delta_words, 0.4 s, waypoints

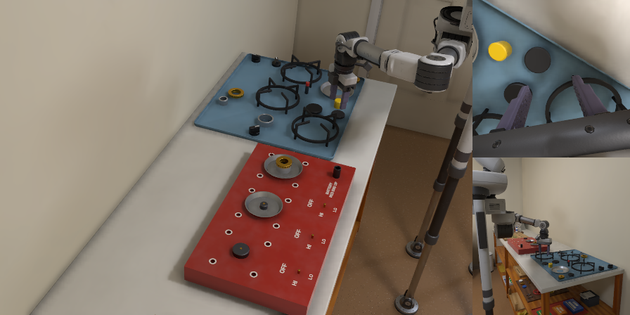R 393 1074 1689, -1 100 -1, 38 -1 -93, 59. Base. Camera 1164, 2 62 78, 100 -4 0

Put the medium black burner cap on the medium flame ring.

R right 16 down 34 away 26 cw 3 B499500500
